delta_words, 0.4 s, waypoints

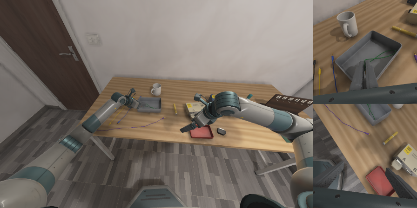R 193 502 344, -22 92 31, 73 -6 68, 128. L -105 615 608, 49 70 52, 74 -1 -68, 6. Base. Camera 672, 0 71 70, 100 0 0

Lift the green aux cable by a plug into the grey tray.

R right 0 tipaway 0 L right 8 down 24 away 18 tipaway 1 tipleft 1 open 19
